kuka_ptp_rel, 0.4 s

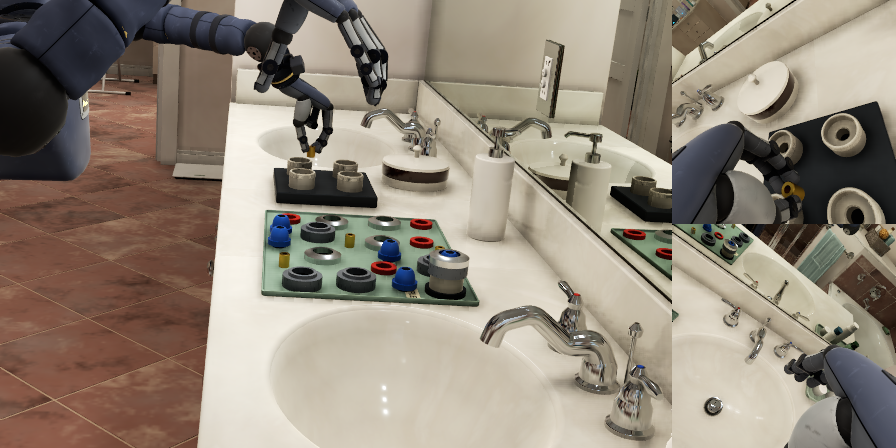R joints 88 88 -42 119 -92 102 -141, 390 -419 335, 0 0 -100, 98 -20 0, 96, tips 15 -12 123, 21 106 124, 4 106 125, -13 107 122, -28 104 102. L joints 81 73 -85 115 53 -71 67, 532 362 95, 0 0 -100, -95 -32 0, 8, tips 15 -36 124, 24 -59 126, 6 -59 125, -10 -42 56, -22 -41 51. Torso joints 711. Base. Camera 202 -1426 497, 21 93 -29, 98 -19 8

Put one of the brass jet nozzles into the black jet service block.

L: PTP_REL {A1 -2.00, A2 5.64, A3 0.23, A4 -1.88, A5 2.00, A6 6.59, A7 -6.90}
L: GRIP(0.0)
